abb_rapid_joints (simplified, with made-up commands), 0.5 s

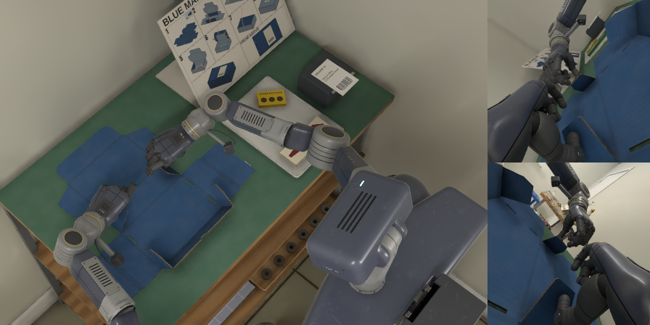R joints 22 67 -65 38 123 -64 -100, 664 -51 55, 29 45 -84, -2 88 47, 26, tips 17 18 107, 17 75 108, 6 43 74, -10 40 66, -22 39 60. L joints 23 60 -49 44 105 -67 -95, 660 72 56, 32 -44 -84, -3 88 -47, 27, tips 17 -18 107, 16 -75 108, 6 -44 74, -10 -40 66, -22 -39 60. Torso joints 499. Base. Camera -93 506 1604, 33 -40 -85, -75 -66 2
T_ROB_R: MoveAbsJ [21.6,66.9,-65.2,37.8,123.3,-64.0,-100.4], v10, fine, tool0;
T_ROB_R: g_MoveTo 26.5;
T_ROB_R: Set_thumb [16.7,17.7,107.1];
T_ROB_R: Set_index [16.5,75.3,107.9];
T_ROB_R: Set_middle [6.0,43.0,74.2];
T_ROB_R: Set_ring [-10.1,40.1,66.4];
T_ROB_R: Set_little [-21.7,39.1,60.0];
T_ROB_L: MoveAbsJ [22.8,59.8,-48.5,43.6,105.0,-67.2,-95.2], v10, fine, tool0;
T_ROB_L: g_MoveTo 26.8;
T_ROB_L: Set_thumb [16.9,-17.6,106.6];
T_ROB_L: Set_index [16.4,-75.2,108.0];
T_ROB_L: Set_middle [6.2,-43.7,74.4];
T_ROB_L: Set_ring [-9.8,-40.4,66.0];
T_ROB_L: Set_little [-21.6,-38.7,59.8];
Set_torso [498.9];
Set_base [0.0,0.0,0.0];

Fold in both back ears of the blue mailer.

T_ROB_R: MoveAbsJ [21.8,67.0,-65.1,37.5,123.3,-64.5,-100.5], v10, fine, tool0;
T_ROB_R: g_MoveTo 25.8;
T_ROB_R: Set_thumb [16.3,18.3,106.5];
T_ROB_R: Set_index [16.6,76.3,107.9];
T_ROB_R: Set_middle [6.0,43.0,74.3];
T_ROB_R: Set_ring [-10.1,40.5,66.2];
T_ROB_R: Set_little [-20.9,39.1,59.8];
T_ROB_L: MoveAbsJ [23.0,60.2,-48.6,43.3,105.0,-68.0,-95.1], v10, fine, tool0;
T_ROB_L: g_MoveTo 26.3;
T_ROB_L: Set_thumb [16.0,-18.4,106.8];
T_ROB_L: Set_index [16.5,-75.3,108.0];
T_ROB_L: Set_middle [6.2,-43.4,74.1];
T_ROB_L: Set_ring [-9.8,-40.1,66.0];
T_ROB_L: Set_little [-21.3,-39.2,59.7];
Set_base [-0.1,-0.1,0.0];
